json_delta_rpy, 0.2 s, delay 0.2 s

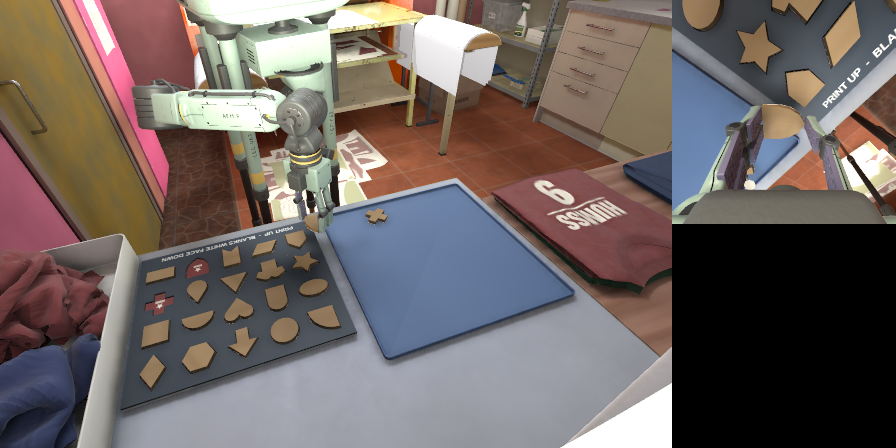R 531 -130 67, 0 1 -100, -89 -46 0, 53. Base. Camera 1099 -360 558, -68 34 -65, 49 87 -5

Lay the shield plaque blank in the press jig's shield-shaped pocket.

{"arm": {"position": {"x": -9.8, "y": -59.7, "z": 0.1}, "rotation": {"roll": 0.0, "pitch": -0.1, "yaw": -8.1}, "grip": 0.40}}
